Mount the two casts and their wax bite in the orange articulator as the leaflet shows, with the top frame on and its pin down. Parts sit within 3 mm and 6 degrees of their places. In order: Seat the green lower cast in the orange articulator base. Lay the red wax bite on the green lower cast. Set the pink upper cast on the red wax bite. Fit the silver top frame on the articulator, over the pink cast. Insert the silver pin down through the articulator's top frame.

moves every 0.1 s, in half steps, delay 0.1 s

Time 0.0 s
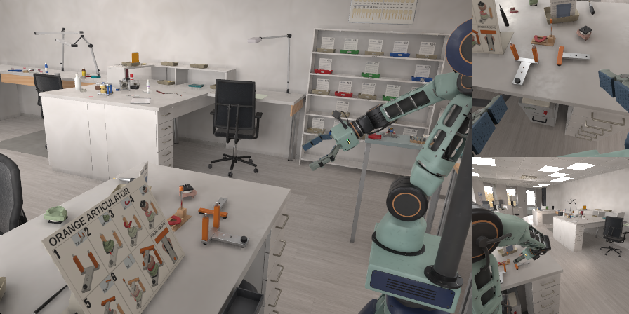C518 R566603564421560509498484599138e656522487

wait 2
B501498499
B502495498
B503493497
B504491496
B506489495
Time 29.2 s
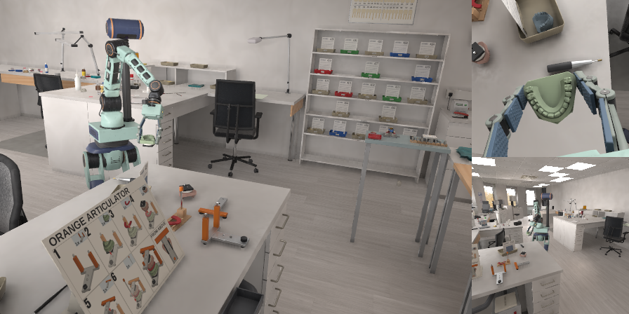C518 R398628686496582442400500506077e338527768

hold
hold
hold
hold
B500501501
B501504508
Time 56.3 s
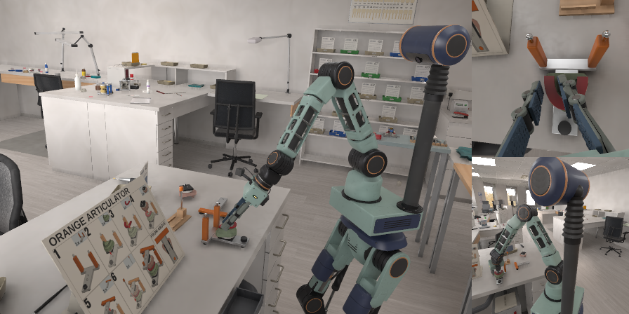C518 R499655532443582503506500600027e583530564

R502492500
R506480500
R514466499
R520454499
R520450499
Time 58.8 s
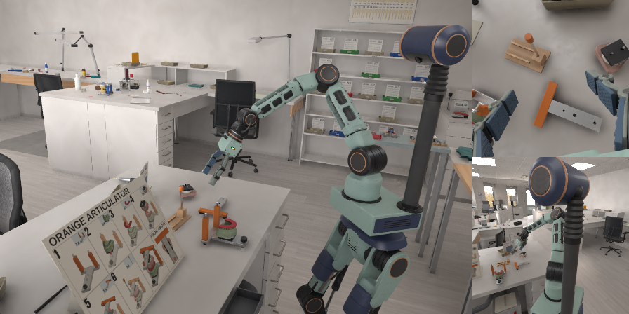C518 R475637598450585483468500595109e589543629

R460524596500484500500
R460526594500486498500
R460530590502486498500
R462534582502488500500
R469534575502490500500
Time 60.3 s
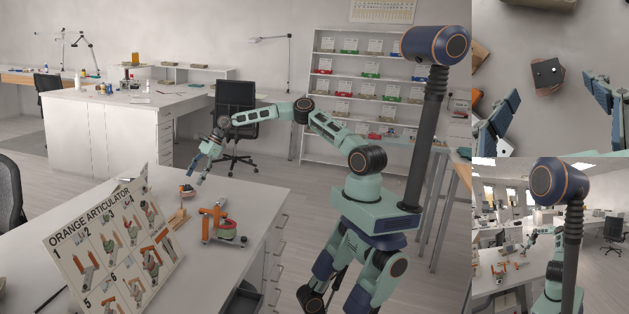C518 R457657630455586474451500587089e574578646

R481540487
R484530491
R488522493
R492518496
R492516496
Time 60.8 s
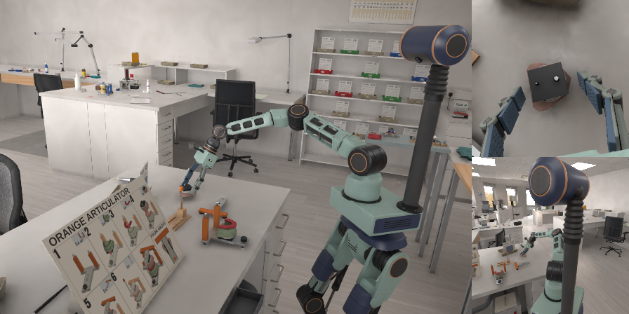C518 R453665627455586474451500587087e570584644

R492514496
R494508498
R498502500
hold
hold
hold
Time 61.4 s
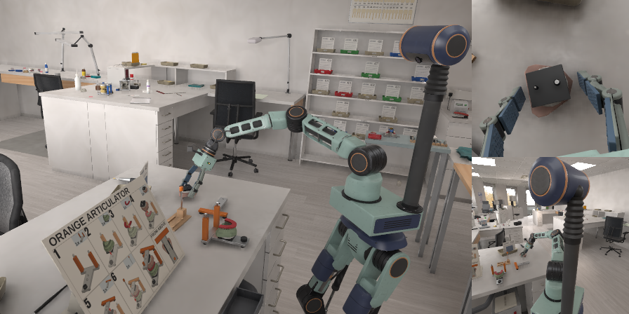C518 R451667627455586475451500587087e568585644

hold
R500500500500500500471
hold
hold
hold
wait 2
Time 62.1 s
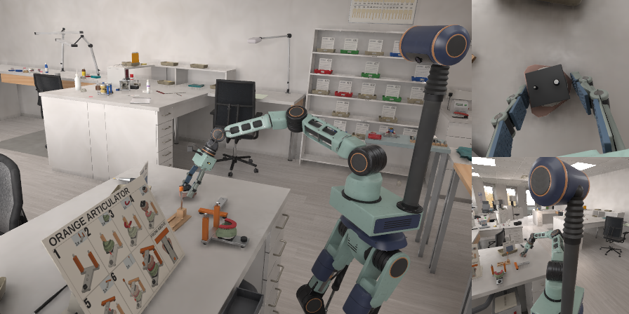C518 R451667627455586475451500587067e569585644

R500488500
R500464500
R502438498500506500500
R504420492500514500500
R511418482500524500500e519414475
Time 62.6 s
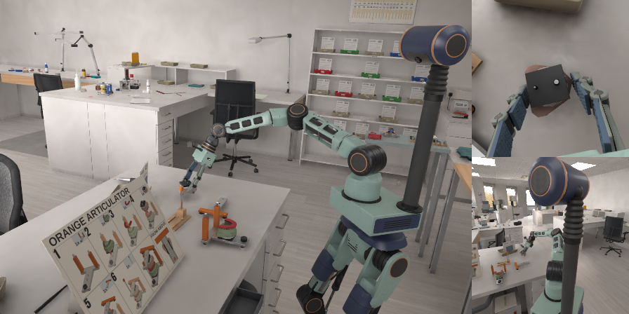C518 R452658626454586476454500589067e571577642

R517428471500532500500e522404465
R522438463500536500500
R524448463500536498500
R522452463500536498500
R522456463500536500500
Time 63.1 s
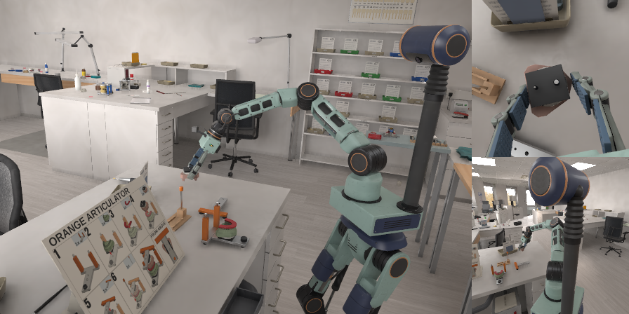C518 R457640618449586492484500599067e577552629

R524462461500538500500
R524468459500538500500
R524474457500538500500
R524478459500538500500
R526480459500536500500
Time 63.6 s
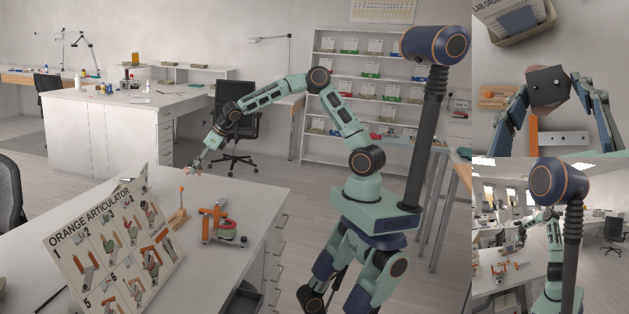C518 R463632606449586510519500598067e579536608

R526482457500536500500
R526486457498538500500
R524490459498538500500
R524492459500538500500
R524490457500538500500
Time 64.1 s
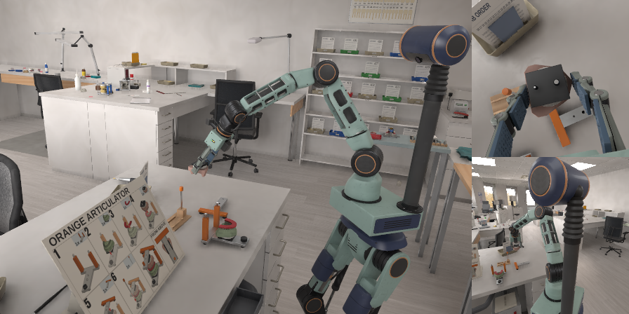C518 R470628595456586527552500585067e580532592

R526492457500536500500
R526496457500536500500
R524496457500538500500
R524496455500538500500
R526498457500536500500
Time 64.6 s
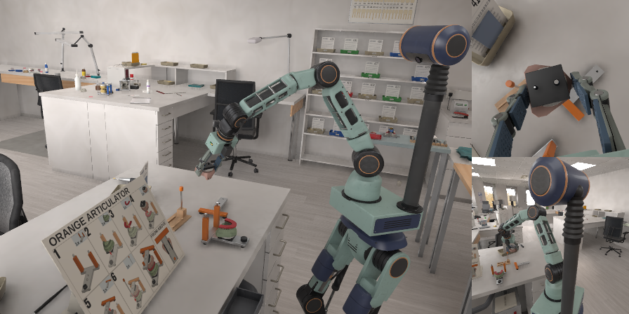C518 R477627583468586541579500561067e576533582

R528500455500536500500
R526500455500536500500
R526498453500538500500
R528500453500538500500
R528500453500536500500
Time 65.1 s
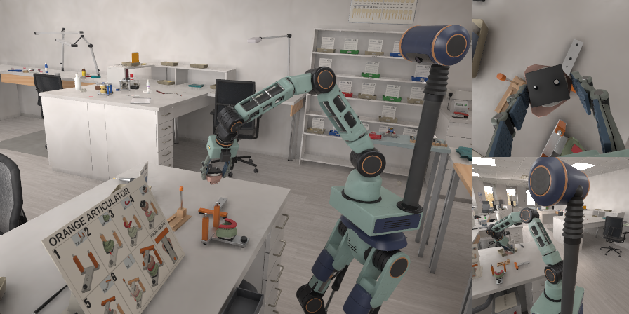C518 R485626571484586549595500530067e570537573

R530502451500536500500
R530504449500536500500
R530504447500536500500
R533506445500536500500
R535510442500536500500
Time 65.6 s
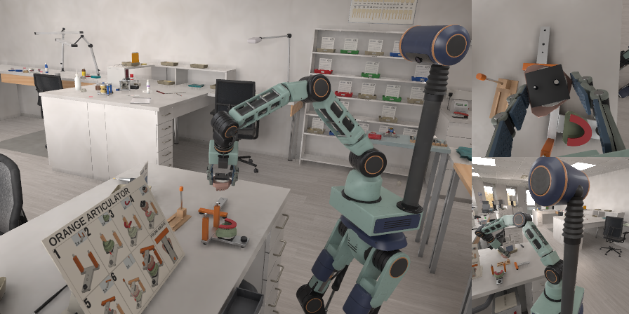C518 R494627557502586551600500495067e564544564

R535514438500536500500
R530520447500532500500
R522528465500524500500
R513524481498514500500
R504510492498506500500
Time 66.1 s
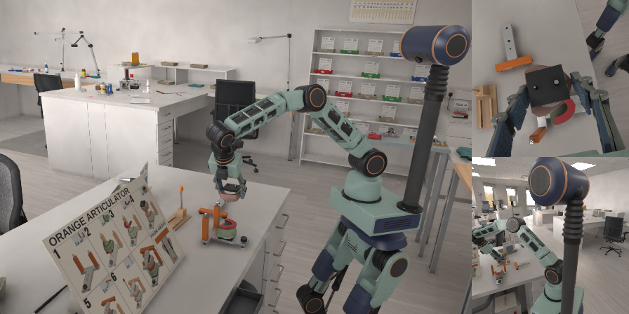C518 R502633544517585549595500467067e560550557

hold
hold
R495506488
R489514473
R486528465500500498500
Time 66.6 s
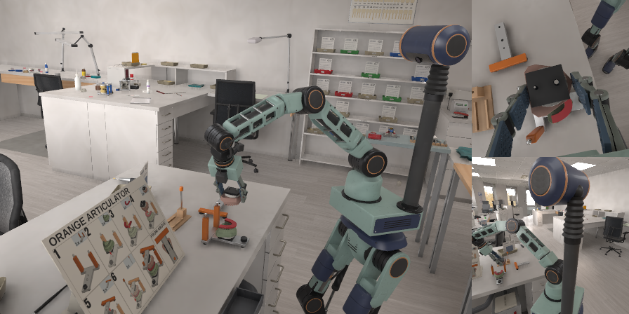C518 R501635542518586548594500466067e558553555

R487538469
R491544482
R496542492
R500532498
R500522500
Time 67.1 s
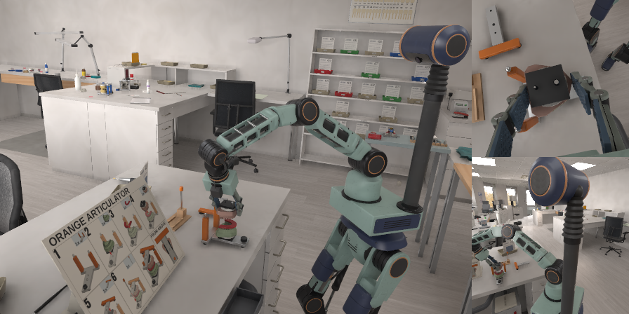C518 R499645536519586548594499466067e554560552

R500512502
hold
R500498500
hold
hold
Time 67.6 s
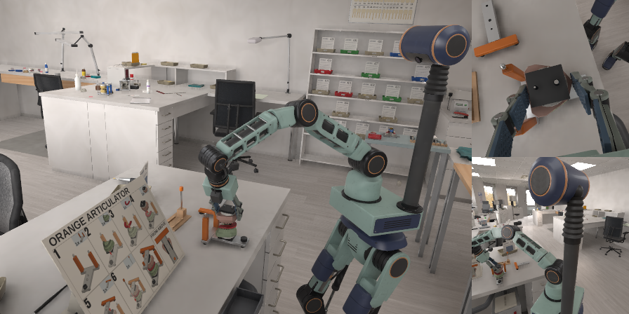C518 R499648536518586548594499466067e554561552

hold
R500500500
R500502498
R500504498
R500508500
R500510500
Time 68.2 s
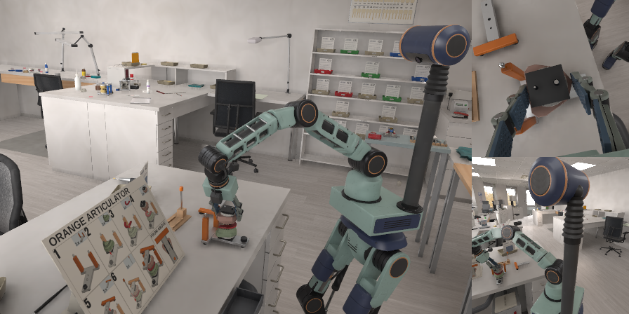C518 R499649536518586548594499466067e554561551

R500510500
R500506500
hold
hold
hold
R500502500500502500515
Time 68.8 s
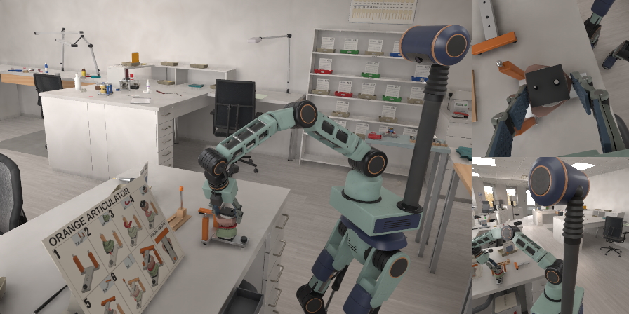C518 R499650536518586548594499466067e553562551

hold
R500502500500500500500
R500500500
R500496500
R498486496
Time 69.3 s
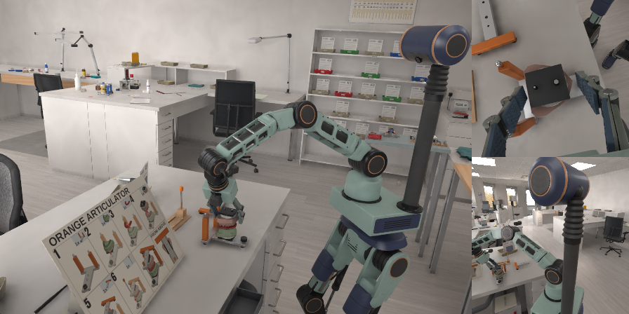C518 R499650536519586548594499465082e553562551

R496474492
R495458486
R495448484
R495450484
R495460488
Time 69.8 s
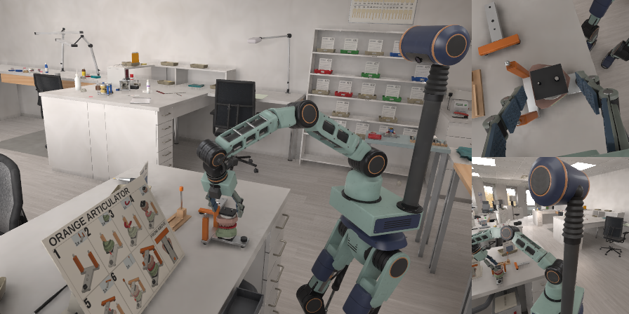C518 R497640533519586548594499465082e555561549

R496478492
hold
hold
hold
R500478502500500500497
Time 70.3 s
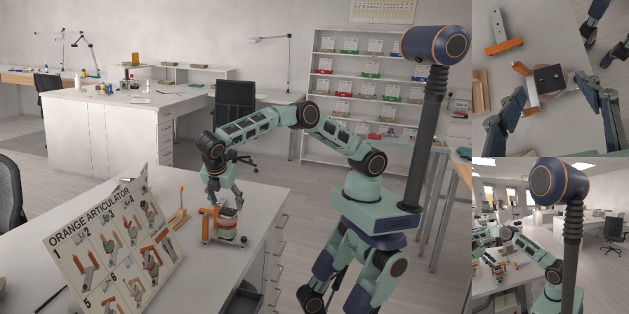C518 R497636531519586548594499465082e555562548

R500454500
R500434500
R500422500
R502420500
R502426500
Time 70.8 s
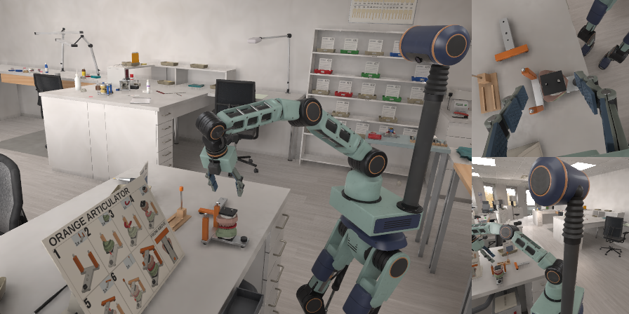C518 R497618532518586547594499465079e557559548

R500444500e503504480
R500462500e510504466
R500478500e513504469
R500488498e507502482
hold
